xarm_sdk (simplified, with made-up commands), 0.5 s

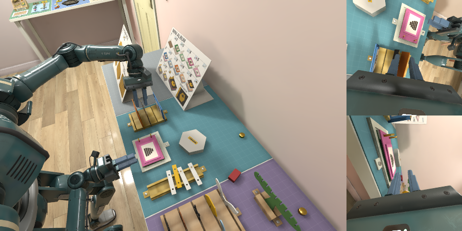R 388 -24 57, 100 0 0, 0 12 99, 21. L 500 160 151, -15 -39 -91, -98 -3 18, 26. Base. Camera 434 -433 711, 22 62 -75, 91 -40 -7
right.set_servo_cartesian([387.6, -23.6, 57.0, 89.9, 7.0, 90.2])
right.set_gripper_position(160)
left.set_servo_cartesian([500.4, 160.0, 150.9, 169.1, -22.2, -84.3])
left.set_gripper_position(203)
base.move(0.0, 0.0, 0.0)

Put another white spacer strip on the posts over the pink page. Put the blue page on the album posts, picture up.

right.set_servo_cartesian([380.9, -24.2, 117.3, 85.2, 25.2, 121.3])
right.set_gripper_position(647)
left.set_servo_cartesian([559.6, 227.6, 144.0, 180.1, -9.6, -90.3])
